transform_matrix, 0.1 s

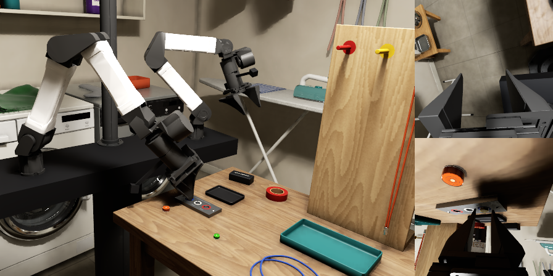R 370 10 24, 30 61 -73, -90 44 0, 27. L 215 431 192, 33 24 -91, -8 -96 -28, 75. Camera 1089 -613 493, -69 66 -30, 67 74 6
right matrix: -0.323 -0.896 0.305 0.370 -0.657 0.444 0.609 0.010 -0.681 -0.004 -0.732 0.024; gripper: 0.027
left matrix: 0.939 -0.080 0.335 0.215 -0.167 -0.957 0.239 0.431 0.301 -0.280 -0.911 0.192; gripper: 0.075

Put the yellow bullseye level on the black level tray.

right matrix: -0.323 -0.896 0.305 0.371 -0.657 0.444 0.609 0.010 -0.681 -0.004 -0.732 0.024; gripper: 0.011
